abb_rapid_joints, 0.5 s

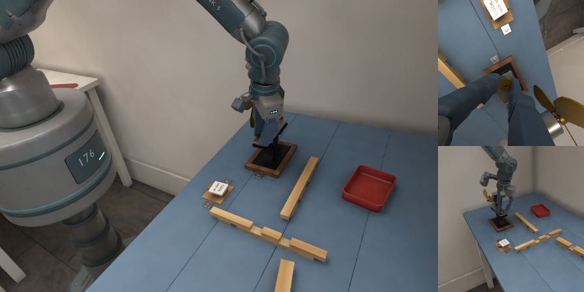R joints -6 53 85 17 49 -35, 630 120 920, -12 21 -97, -47 85 24, 22. Torso joints 278. Base. Camera 733 -509 1340, -28 77 -58, 96 25 -12
MoveAbsJ [-6.2,53.1,84.9,17.0,48.7,-35.0], vmax, fine, tool0;
g_MoveTo 21.8;
Set_torso [277.6];
Set_base [0.0,0.0,0.0];

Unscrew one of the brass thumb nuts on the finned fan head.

MoveAbsJ [-9.6,56.4,77.7,3.0,59.3,-82.4], vmax, fine, tool0;
g_MoveTo 10.0;
Set_base [0.1,0.0,0.0];
